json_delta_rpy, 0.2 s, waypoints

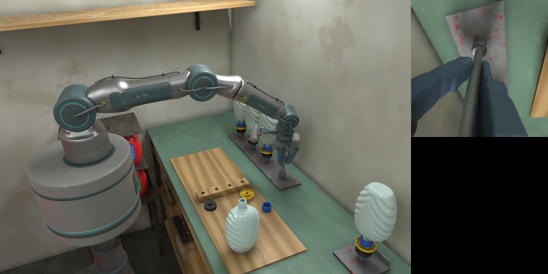R 790 -59 98, 11 20 -97, -87 49 0, 13. Base. Camera 103 -1009 867, 29 82 -49, 93 -36 -5

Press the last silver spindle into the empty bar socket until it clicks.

{"arm": {"position": {"x": -1.4, "y": -1.2, "z": -14.7}, "rotation": {"roll": 0.6, "pitch": 0.3, "yaw": 0.0}, "grip": 0.00}, "base": {"forward": 0.1, "left": 0.0, "turn_left": 0.0}}
